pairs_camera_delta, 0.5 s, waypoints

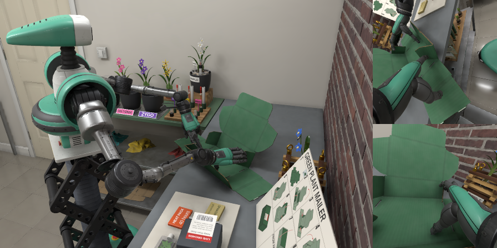R 171 165 1347, 22 49 85, 93 -38 -2, 96, tips -5 -3 122, 24 130 107, 0 132 107, -13 131 104, -31 125 84. L 12 77 1533, 5 78 62, -43 -55 72, 96, tips 15 -21 125, 27 -143 97, 1 -155 100, -9 -32 67, -20 -34 62. Base. Camera 1650, -4 -89 -45

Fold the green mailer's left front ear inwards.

R: position x=-1 y=+9 z=+4 rotation rx=+0.1 ry=-0.5 rz=-0.3 thumb thumb_x=-6 thumb_y=-4 thumb_z=-3 index index_x=-5 index_y=+0 index_z=+0 middle middle_x=+6 middle_y=-4 middle_z=+2 ring ring_x=+0 ring_y=+0 ring_z=+1 little little_x=+0 little_y=+1 little_z=-1 | L: position x=+9 y=+16 z=-25 rotation rx=+3.0 ry=+4.0 rz=+0.7 index index_x=+1 index_y=-1 index_z=-2 middle middle_x=+3 middle_y=-2 middle_z=-3 ring ring_x=+0 ring_y=+0 ring_z=+0 little little_x=+1 little_y=+0 little_z=+0 | base forward=+0 left=+0 turn_left=+0.0
